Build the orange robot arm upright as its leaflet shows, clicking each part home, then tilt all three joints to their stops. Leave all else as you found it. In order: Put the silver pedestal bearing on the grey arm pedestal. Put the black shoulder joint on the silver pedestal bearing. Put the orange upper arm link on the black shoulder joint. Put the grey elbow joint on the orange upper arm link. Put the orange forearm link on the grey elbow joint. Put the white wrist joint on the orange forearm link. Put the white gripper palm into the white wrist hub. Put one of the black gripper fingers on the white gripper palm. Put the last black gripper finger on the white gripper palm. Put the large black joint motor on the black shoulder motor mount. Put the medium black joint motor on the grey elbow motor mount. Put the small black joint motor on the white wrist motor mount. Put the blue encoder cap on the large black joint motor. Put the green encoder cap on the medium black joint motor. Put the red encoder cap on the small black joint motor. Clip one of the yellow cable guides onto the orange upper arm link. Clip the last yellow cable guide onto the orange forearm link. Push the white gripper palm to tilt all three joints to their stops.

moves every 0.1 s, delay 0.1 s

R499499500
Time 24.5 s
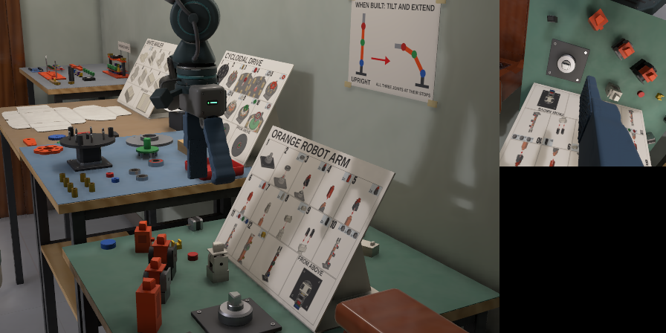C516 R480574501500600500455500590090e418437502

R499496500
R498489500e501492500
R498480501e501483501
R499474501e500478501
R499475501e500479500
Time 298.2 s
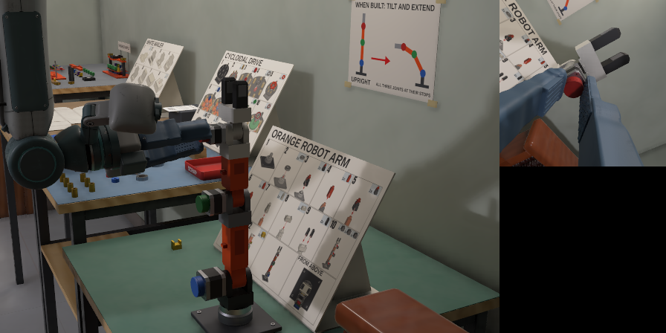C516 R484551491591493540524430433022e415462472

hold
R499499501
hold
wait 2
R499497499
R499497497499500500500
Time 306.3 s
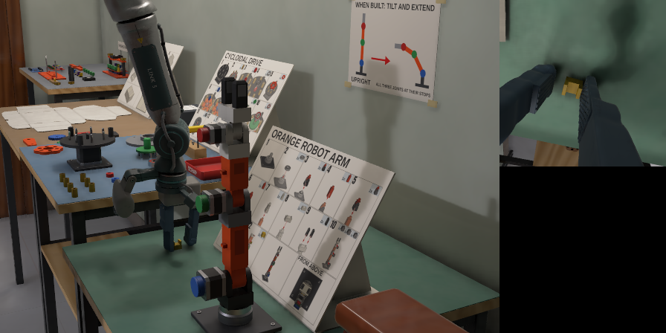C516 R458638579496600508411500455033e428485560

R499499499
hold
R499499499500500500467
R499499500
hold
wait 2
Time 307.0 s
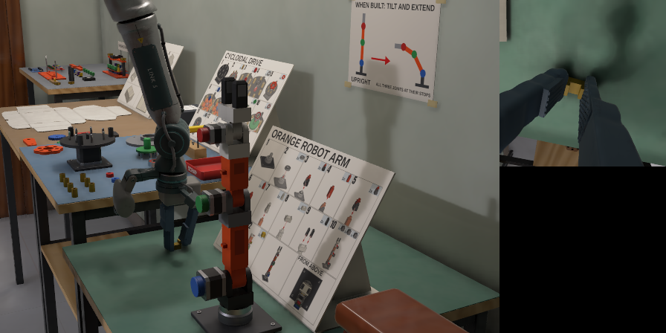C516 R458638579496600508411500455019e428485560

hold
R499487499
R499474499
R500460498500502500500
R500454496501505499500
R503456490502514498500
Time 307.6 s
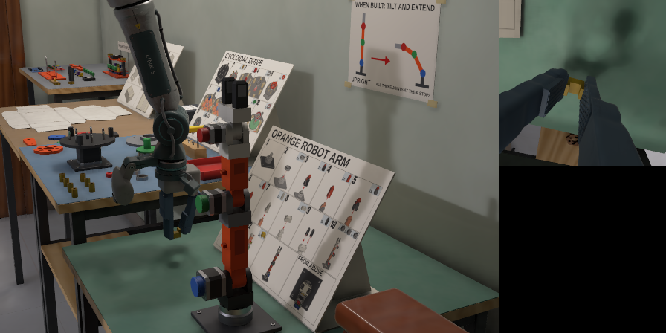C516 R458629578496600508410500456019e426477559

R504464484503523497500
R505474482504528496500
R505480481505528496500
R504486484505524496500
R504489486505520497500
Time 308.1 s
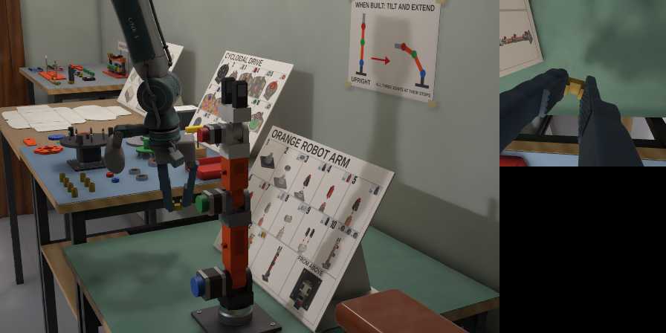C516 R461611571507599514400508495019e422460550

R503491489504516498500
R501492490503514499500
R501493491503513499500
R500493491504512498500
R501493491505513498500
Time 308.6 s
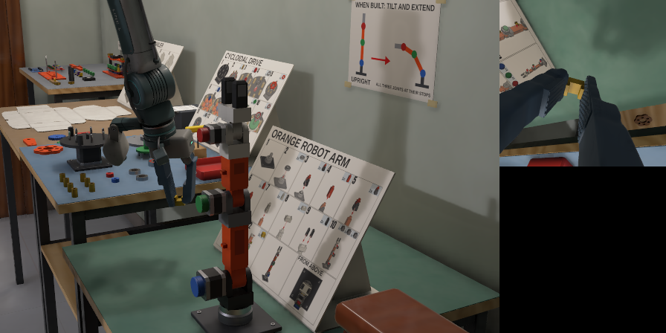C516 R463606565516597518405511528019e421454544

R501492490505514498500
R502491489506516499500
R503490487507520499500
R504488483510525498500
R505486480512528498500
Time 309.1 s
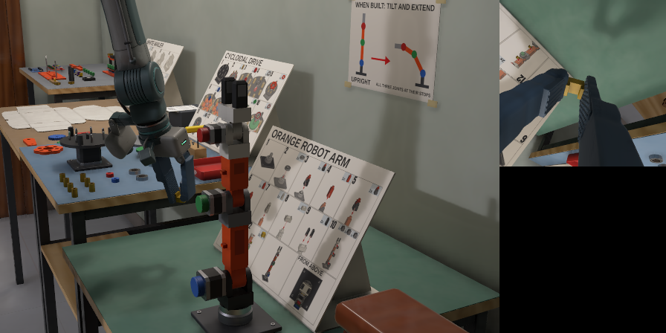C516 R464603559524595522416509553019e420451539

R506485478514530498500
R506486478516530499500
R506488478517530500500
R506488479517530500500
R506489479518529500500
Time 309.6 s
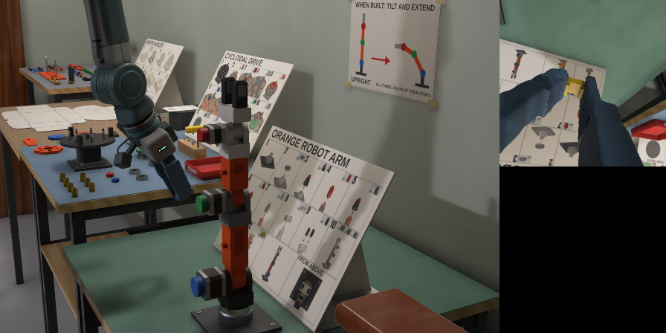C516 R468596548539587529456490589019e419448528

R506490479519528500500
R506492478520527501500
R505493478521526502500
R506494479522525502500
R506495479523525502500
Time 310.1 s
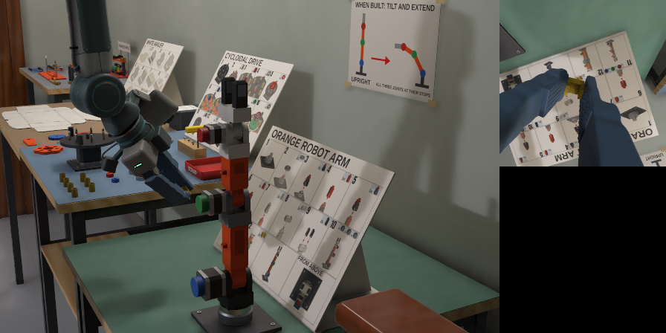C516 R471592536554577535505456590019e420449515

R505496479524524502500
R505497478525523502500
R505499478525522503500
R505500479526521504500
R505501479527520504500
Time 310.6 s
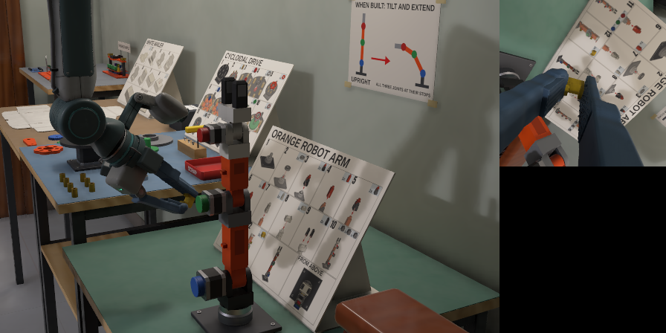C516 R475590525567563540541425552019e423455501

R506501478527520504500
R505503478528519504500
R505504479529517504500
R505505479529516504500
R505505478530515505500
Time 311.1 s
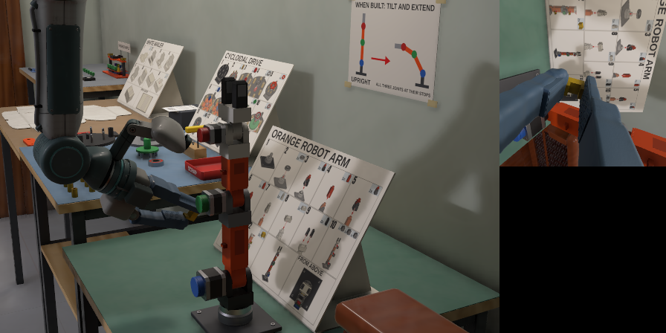C516 R478592513577547543556417491019e425467487

R504506478531514505500
R504507478531513505500
R505508479531512505500
R505508479531511505500
R504508479532510505500
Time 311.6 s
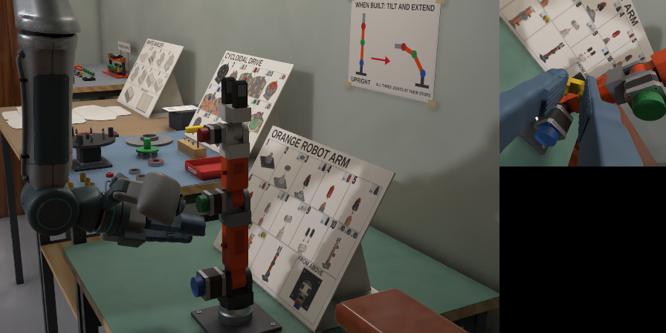C516 R481596501584530545554444436019e425483473

R504508479531508505500
R503507481528506504500
R503506484523505504500
R502504489517504503500
R501502493512502502500
